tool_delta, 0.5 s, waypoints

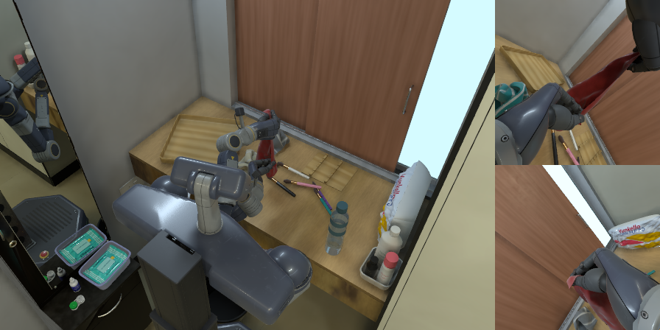R 70 1017 1247, 15 21 97, 99 0 -15, 0, tips 16 43 126, 22 53 126, 5 49 127, -12 47 122, -28 49 110. L 75 1199 1180, 74 16 65, 66 0 -75, 0, tips 14 -40 125, 20 -51 126, 3 -48 126, -13 -47 122, -28 -49 110. Base. Camera 2235, -1 72 70, 100 1 0

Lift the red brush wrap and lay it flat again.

R487569440516479493500t502527488i498484494m500491495r500501500l500501499 L533494423457476521500t503475490i500515494m501507496r500500500l500500500 B500500500
